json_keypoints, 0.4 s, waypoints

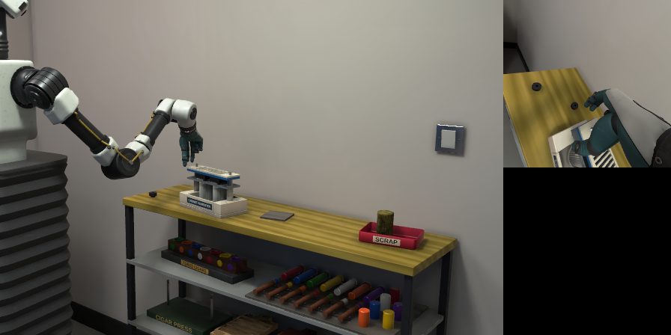R 574 -285 167, 1 0 -100, 92 39 1, 69, tips 15 4 124, 24 89 125, 6 89 125, -10 40 66, -22 39 59. Base. Camera -1234 -1573 567, 86 48 -19, 49 -87 2
{"arm": {"points": [572.9, -285.9, 287.4, 532.8, -302.9, 167.0, 615.0, -267.7, 167.8], "thumb": [15.1, 4.2, 124.3], "index": [23.8, 88.6, 125.4], "middle": [6.1, 88.7, 125.4], "ring": [-9.9, 40.2, 65.9], "little": [-21.6, 39.1, 59.5]}, "base": [0.0, 0.0, 0.000]}

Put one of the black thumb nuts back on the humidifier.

{"arm": {"points": [588.2, -147.2, 206.8, 555.7, -177.2, 86.6, 620.9, -115.6, 87.1], "thumb": [15.4, 3.7, 124.3], "index": [23.8, 88.4, 125.4], "middle": [6.1, 88.4, 125.4], "ring": [-10.1, 40.1, 65.3], "little": [-21.5, 38.7, 58.9]}, "base": [0.0, 0.1, 0.000]}
